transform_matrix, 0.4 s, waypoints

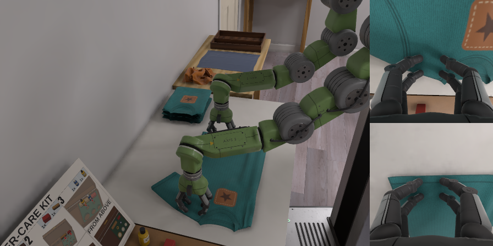R 493 -134 18, 0 0 -100, -97 25 0, 33, tips 18 -25 147, 18 24 147, -18 25 147, -18 -25 147. L 596 263 17, 0 0 -100, -97 25 0, 33, tips 19 24 147, 18 -24 147, -18 -25 147, -18 25 146. Base. Camera 538 1052 916, 8 -82 -57, -100 -6 -5
right matrix: -0.250 -0.968 -0.001 0.493 -0.968 0.250 0.001 -0.134 -0.001 0.001 -1.000 0.018; gripper: 0.033; thumb: 0.018 -0.025 0.147; index: 0.018 0.024 0.147; middle: -0.018 0.025 0.147; ring: -0.018 -0.025 0.147
left matrix: -0.250 -0.968 -0.001 0.596 -0.968 0.250 -0.001 0.263 0.001 0.001 -1.000 0.017; gripper: 0.033; thumb: 0.019 0.024 0.147; index: 0.018 -0.024 0.147; middle: -0.018 -0.025 0.147; ring: -0.018 0.025 0.146
base: 0.000 0.000 0.000

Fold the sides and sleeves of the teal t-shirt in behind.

right matrix: -0.250 -0.968 -0.001 0.492 -0.968 0.250 0.000 -0.135 0.000 0.001 -1.000 0.015
left matrix: -0.250 -0.968 -0.002 0.595 -0.968 0.250 -0.001 0.263 0.002 0.002 -1.000 0.011; index: 0.018 -0.025 0.147; middle: -0.018 -0.025 0.146
